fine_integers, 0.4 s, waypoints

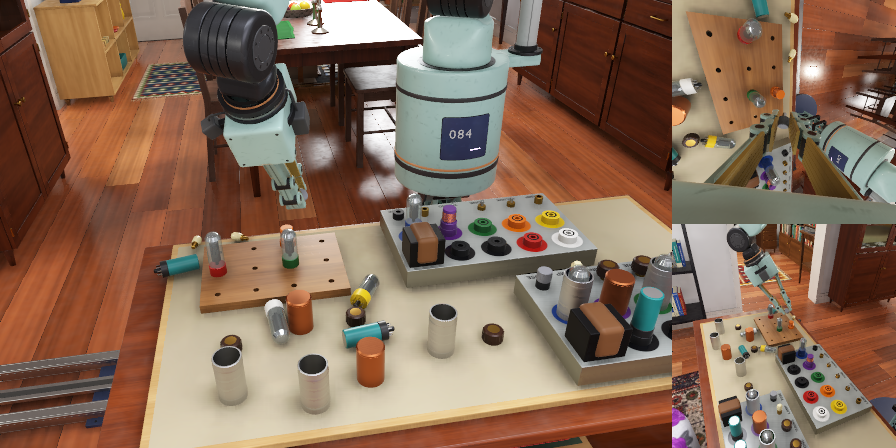R 587 -472 164, -47 20 -86, -85 14 50, 20. Base. Camera 1454 -517 617, -85 11 -52, 15 99 -3
58672,-47225,16424,17772,-21734,-6878,2033,0,0,0

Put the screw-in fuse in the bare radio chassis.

54732,-35501,17161,21484,-23399,-10142,1148,-1,3,1
